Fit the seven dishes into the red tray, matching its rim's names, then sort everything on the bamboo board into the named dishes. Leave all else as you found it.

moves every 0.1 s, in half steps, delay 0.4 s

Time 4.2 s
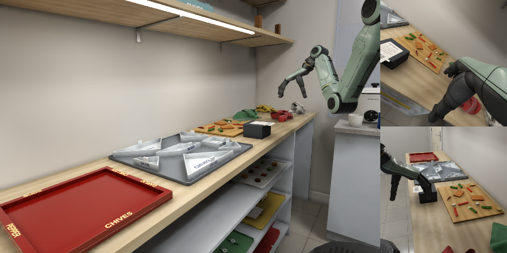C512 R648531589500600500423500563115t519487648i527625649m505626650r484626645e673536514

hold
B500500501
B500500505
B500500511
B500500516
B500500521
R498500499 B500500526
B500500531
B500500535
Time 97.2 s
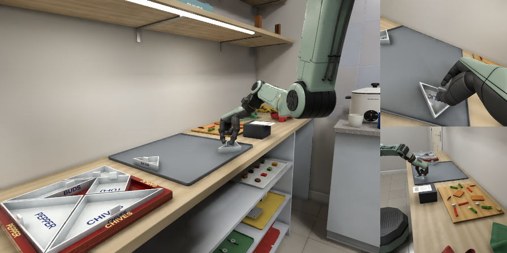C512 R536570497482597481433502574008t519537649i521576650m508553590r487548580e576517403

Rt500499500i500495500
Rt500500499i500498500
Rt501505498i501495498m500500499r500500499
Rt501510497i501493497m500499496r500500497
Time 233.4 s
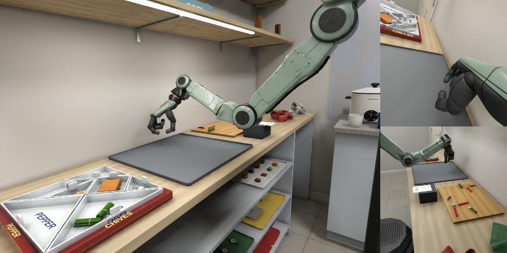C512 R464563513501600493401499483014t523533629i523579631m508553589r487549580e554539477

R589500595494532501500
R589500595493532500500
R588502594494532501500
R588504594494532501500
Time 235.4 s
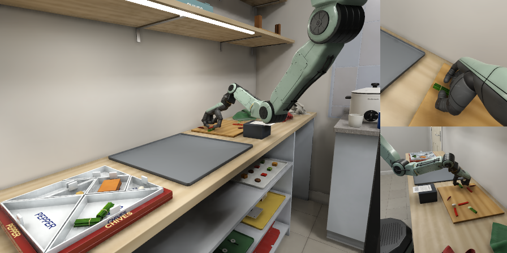C512 R526575582485597481421500561015t523533629i523580631m508553589r487549580e586540499

Rt499500500
Ri499501500
hold
Rt499503500i500497500
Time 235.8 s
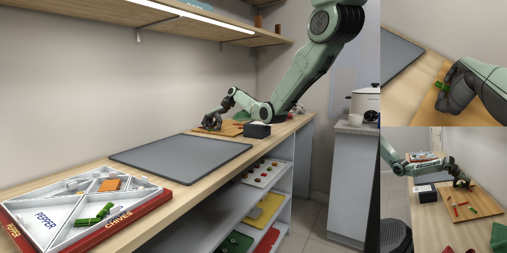C512 R525579582485597481421500562017t523531629i523581630m508553589r487549580e587540498

Rt499505500i500496500
hold
Ri501496501
Rt500502501i501496501
Ri500496501
Rt500502500i500495500
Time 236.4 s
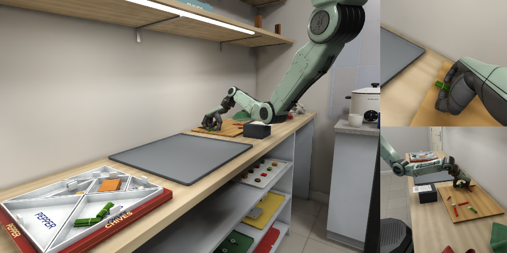C512 R525579582485597481421500562014t522533628i523579630m508553589r487549580e587541498

Rt500503500i500495500
Rt500503500i501495500
Rt500499500i500499499
Rt500501499i500498498m500500497r500500497
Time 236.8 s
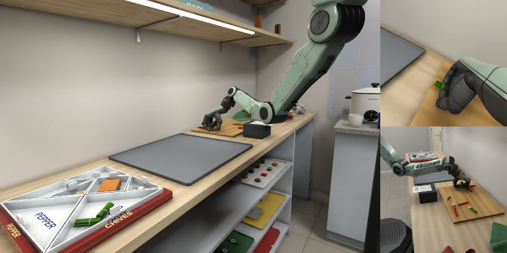C512 R525579582485597481421500562008t522536628i524574631m508553589r487549580e587540498

Rm500500496r500500496
R501500498t500503500i500497499
R501494498t500502500m500500496r500500497
R500486500m500500496r500500497
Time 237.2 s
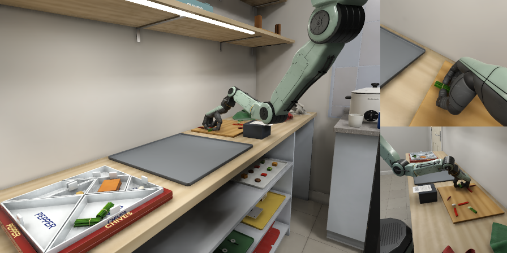C512 R525579582485597481421500562005t522538628i524571631m508553589r487549580e587540498

R500478500t500503499i500497499m500500496r500500497
R500474500i500498500m500500497r500501497
R500478500m500500499
R500486500r500501500
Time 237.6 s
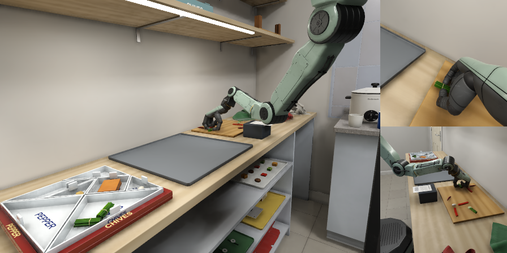C512 R525579582485597481421500562005t522538628i524571630m508553586r487549576e587541498

R500494500t500502500i500497499m500500501
hold
hold
hold
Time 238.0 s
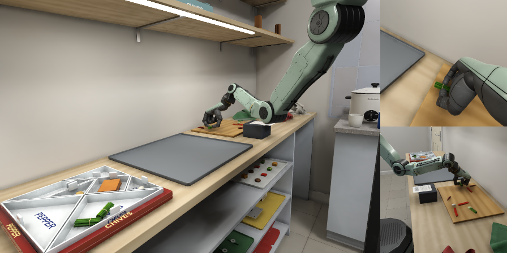C512 R525574582485597481421500562004t522539628i524570631m508553581r487549572e586540499

R491478491500498500500
R477458477500494500500
R454456448500488500500
R431464422500482500500
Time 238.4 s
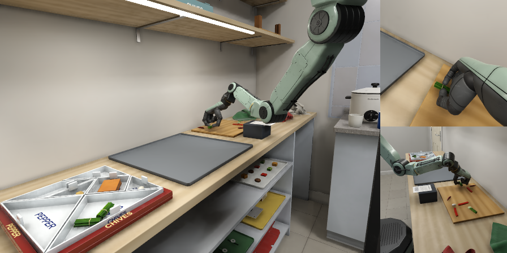C512 R525573582485597481421500562004t522539629i524570631m508553581r487550572e586540499

R418478408498478499500
R414490403497478500500
R414496403499476502500
R414500403500476500500t500503499i500496499
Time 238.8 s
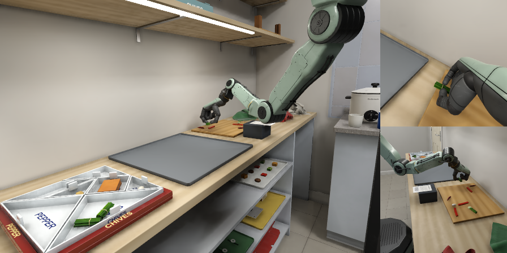C512 R520566576486597481418500558004t522539629i524570631m508553581r487550572e584540498

R414500403498476499500
R414500400497476500500t501504498i501496498m500500499r500500499
R417500399499476502500m500500498
R420500399499476502500r500501498
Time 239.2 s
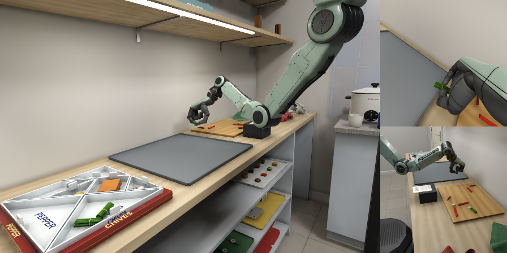C512 R502563555490597479410500543004t522539629i524570631m508553582r487550572e576543490

R425498395499478502500
R429498393499476502500
R434500389499476502500t500504499
R439500386499476502500
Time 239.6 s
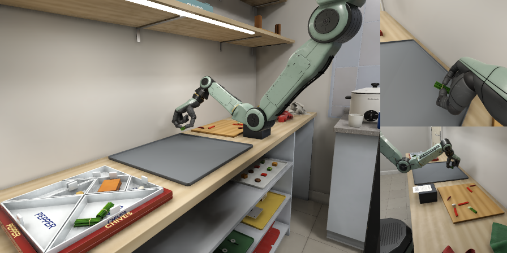C512 R483563533494597477403500526003t523539629i524569631m508553581r487550572e567544483

R446500383499476502500
R451500379499476502500
R456500378500476500500
R462498377500476500500i500497499r500499501
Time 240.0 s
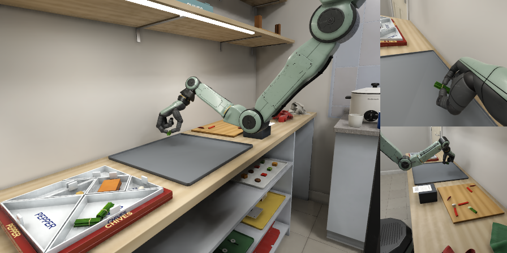C512 R467563509498597476400500508003t523539629i525569631m508553580r487551570e559544475

R469498375497476500500m500500501
R475500372497476500500
R481500374499476502500r500500501
R485498372499476502500t500504498i501496498
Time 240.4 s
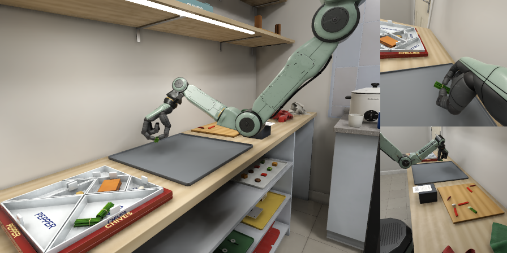C512 R456563482503597477401500489003t523539629i525569631m508553580r487551570e552544465

R491500371498476499500r499500500
R495500372498476499500
R498500371499478502500t500503499r500500499
R498498371499478502500
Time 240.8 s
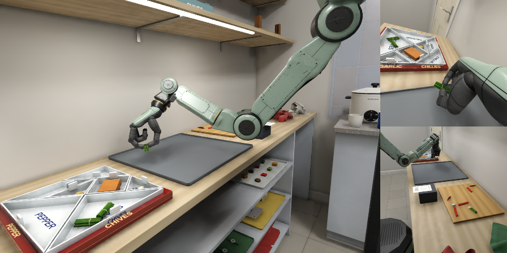C512 R451563454507597477404500471003t523539629i524569632m508553580r487550571e548544455

R498498371497476500500
R496500370497476500500t500504498
R495500372500478500500m500500499
R498502378500480500500
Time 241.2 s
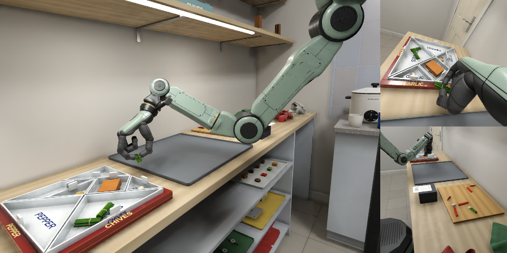C512 R449563425511597479411500454003t522539629i524569632m508553580r486550571e545544444

R499512401499484502500
R500526431499488502500
R499542467497494500500
R499552492
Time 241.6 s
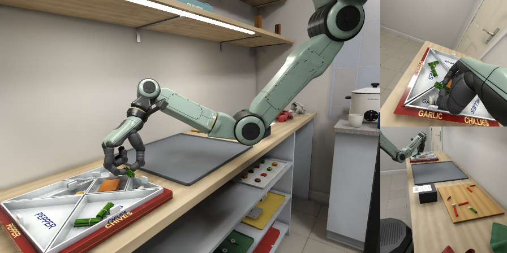C512 R449563396515597482421501439003t522539629i524569631m508553580r487550571e541541432

R499548502499500502500
R499534502
R500518500t499503499i500497498
Rm500500501r500500501
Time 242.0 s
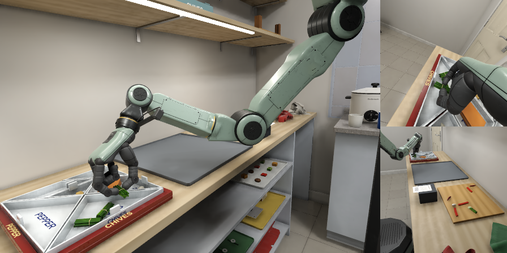C512 R449569380517597483427501431003t522539629i524569631m508553580r487550571e539539425

R500500503t500503499m500500502
hold
hold
hold
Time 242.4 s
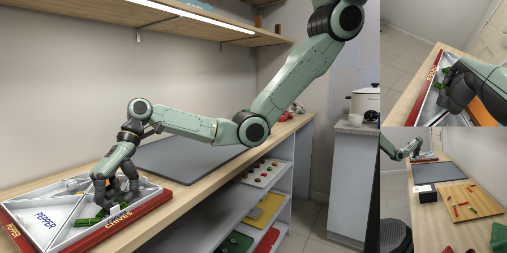C512 R449576380517597483428500431003t522539629i524569631m508553580r487550571e541541425

R500498500t500501499i500498499
Rt499500500i500500501
R500496500t500499500i500501500
R500492500t500499500
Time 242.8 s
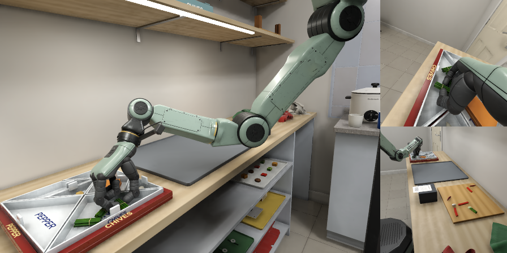C512 R449577380516597483428500431003t522539629i524569631m508553581r487550572e541541425

R500472500t501498500i500502499
R500452503t500498500
R501442516500502500500t500495500i499505500
R500446534500506500500t500493500i499509500m500500504r500499504
R499466570502510501500t500496500i499507500m500500506r500499506
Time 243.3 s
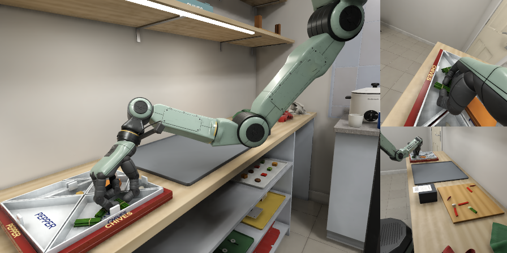C512 R449576380516597483427500431004t522538629i524570631m508553581r487550572e541541425

R500488600502514501500t500499500m500500506r500499506
R499500619503518500500t500501500m500500504
R499500626503520500500t500501500i500500499r500500502
R500500628504520501500
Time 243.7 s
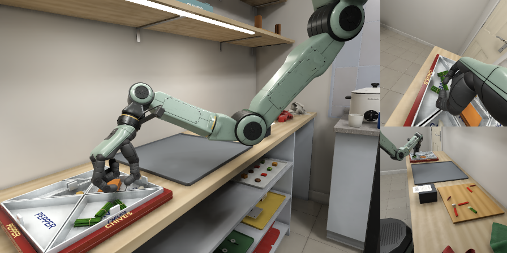C512 R449564384515597482426499433012t522533629i523576631m508553582r487550573e539539427

R500502628504520501500
R499500626503520502500m500500501
R499500629503520502500
R501500630504520501500
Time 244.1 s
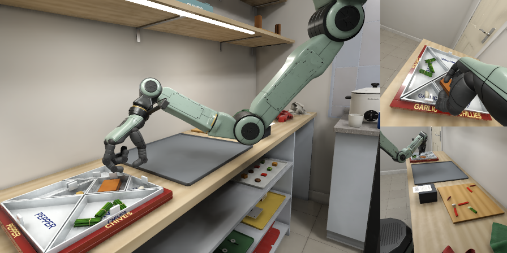C512 R448563409512598482418500443014t522533629i523579631m508552589r487549579e542542437

R502500629504520501500
R505500628504520501500
R508500628504520501500
R514500625504520501500
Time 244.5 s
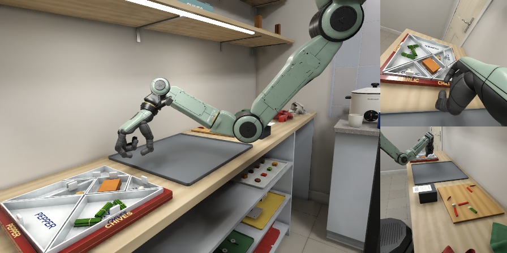C512 R448563437508598482410499457014t522533629i523579630m508552589r487549579e545543448

R521500625507522500500
R525500623507522500500
R529498621504522501500
R535498623504522501500
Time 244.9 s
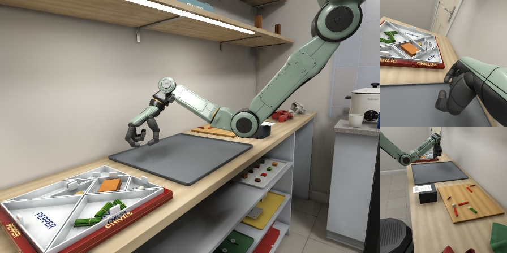C512 R449563463505598483405499470014t522533629i523579630m508552590r487549579e547542459

R541500622506522499500
R549502618506522499500
R554500614504522501500
R558498612504522501500
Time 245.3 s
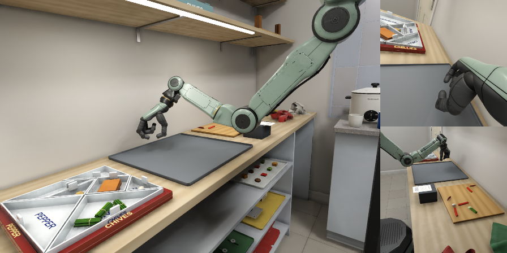C512 R454563494501599486401500488014t522533629i523579630m508552590r487549579e550541469

R562500610506522499500
R569500607506520499500
R573500605506520499500
R576500600506522499500
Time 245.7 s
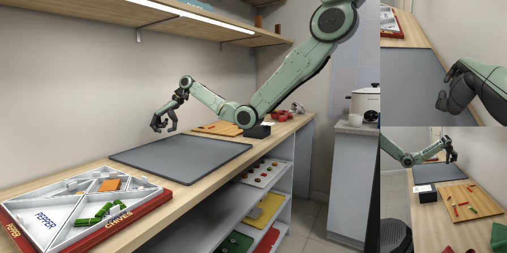C512 R465563521499599489400500505014t522533629i523579630m508552590r487549579e556539479

R580500598504522498500
R584500596504520498500
R584500596505520496500
R582500595505520496500
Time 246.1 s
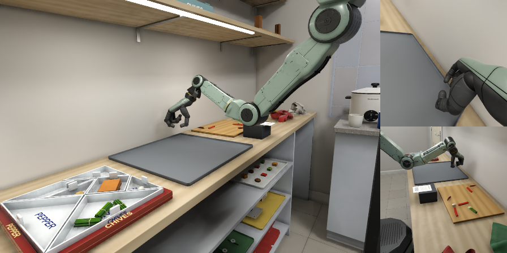C512 R480563545498600492402500521014t522533629i523579630m508552590r487549579e563538487

R584500596506520499500
R585506594504522498500
R583512593504522498500
R579522590504520498500
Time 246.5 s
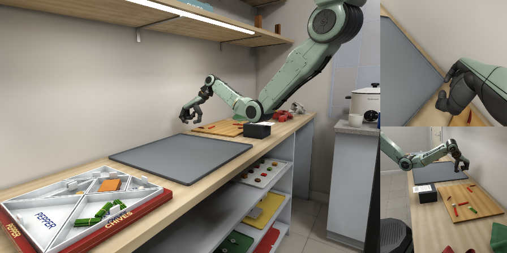C512 R498563567498600495407500536014t522533629i523579630m508552590r487549579e570537495

R572534582504518498500
R550540557504512498500
R526542528504506498500
R507528510
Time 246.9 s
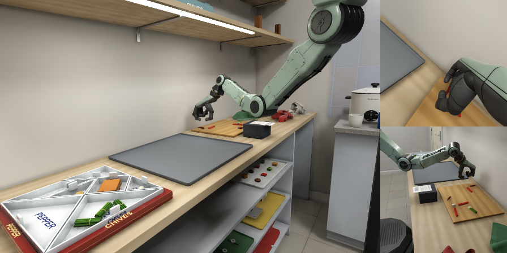C512 R517564589499600498414500551014t522533629i523579630m508552590r487549579e578533503

hold
hold
hold
R500510500t500501500i500499500
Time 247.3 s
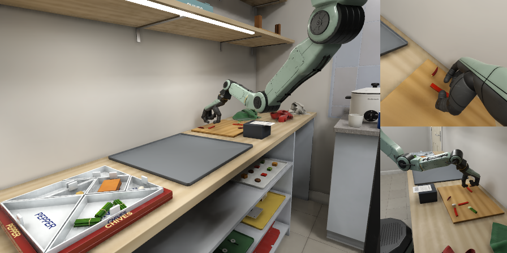C512 R528573602500600499419500559014t522533629i523579630m508552590r487549579e583529508

R501520498t500502499m500500499
R501524498t500501500m499500500
R500522500t500502499i500498499
Rt501504499i501496499m500500497r500500497
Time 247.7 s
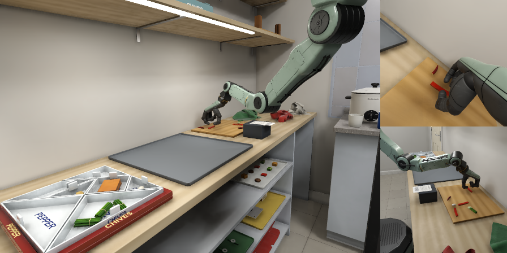C512 R529574602500600500419500559014t522533629i523579630m508552590r487549579e583530508

Rt500500501i500500501m501500500r500500501
Rt500499501i500501501m500500501
R500502500m500500502
Rt500501500i500499501
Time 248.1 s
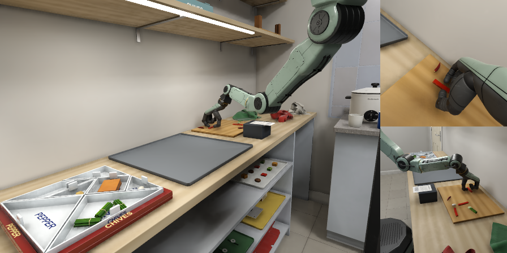C512 R529579602500600500419500559012t522534628i523578630m508552589r487549579e583530507

Rt500504500i500496501
Rt500505500
Ri500495501
Ri501495501
Rt500501500i501495500
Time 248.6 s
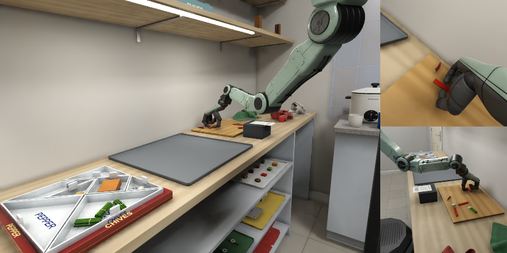C512 R529579602500600500419500559010t522535629i524577630m508552589r487549580e583531507

Rt500501500i500498500
Rt500500499i500499499m500500499r500500499
R501502498t500501498i500498499m500500496r500500496
R501498498
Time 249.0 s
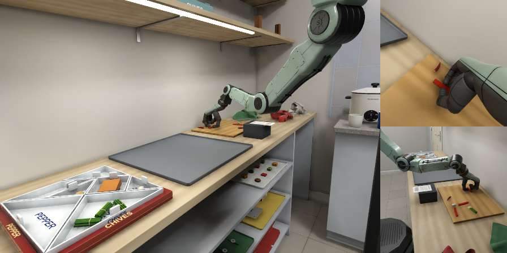C512 R529579602500600500419500559003t522540629i524571631m508552589r487549580e583530507

R500490500t500503499i500497499m500500496r500500496
R500480500m500500496r500500497
R498474499m500500496r500500497
R498476499t501503499m500500496r500500497
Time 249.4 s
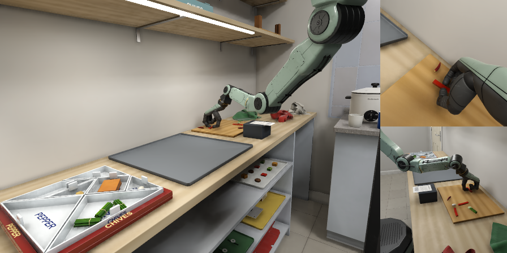C512 R529579602500600500419500559002t522540628i524570630m508552588r487549579e583531507

R500480500m500500497r500501497
Rm500501498
Ri500497499r500501498
hold
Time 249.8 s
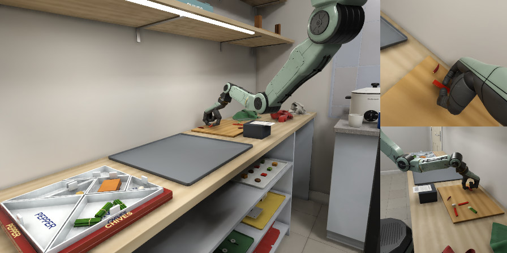C512 R529575602500600500419500559001t522540628i524569630m508552583r487549574e583530507

R499498502
R498494499
R495476494
R483456486
